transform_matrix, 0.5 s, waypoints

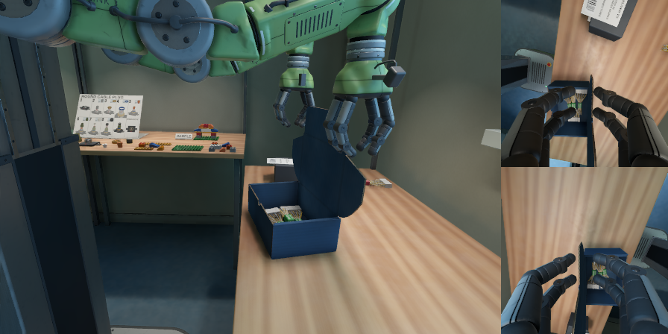R 593 -66 257, 6 1 -100, -97 -23 -6, 25, tips 19 -21 147, 18 21 147, -18 21 147, -18 -21 146. L 516 241 259, -2 0 -100, 97 23 -2, 26, tips 18 21 146, 18 -21 146, -18 -21 147, -18 21 147. Base. Camera 401 -553 367, -1 95 -30, 100 2 2
right matrix: 0.232 -0.971 0.059 0.593 -0.973 -0.232 0.008 -0.066 0.006 -0.059 -0.998 0.257; gripper: 0.025; thumb: 0.019 -0.021 0.147; index: 0.018 0.021 0.147; middle: -0.018 0.021 0.147; ring: -0.018 -0.021 0.146
left matrix: -0.233 0.972 -0.018 0.516 0.972 0.233 -0.003 0.241 0.001 -0.018 -1.000 0.259; gripper: 0.026; thumb: 0.018 0.021 0.146; index: 0.018 -0.021 0.146; middle: -0.018 -0.021 0.147; ring: -0.018 0.021 0.147
base: 0.000 0.000 0.000

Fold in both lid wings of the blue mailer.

right matrix: 0.240 -0.971 -0.003 0.607 -0.971 -0.240 -0.004 -0.057 0.003 0.004 -1.000 0.252; middle: -0.018 0.020 0.147
left matrix: -0.238 0.971 -0.003 0.534 0.971 0.238 0.001 0.241 0.001 -0.002 -1.000 0.252; index: 0.018 -0.022 0.147; middle: -0.018 -0.020 0.147; ring: -0.018 0.022 0.146
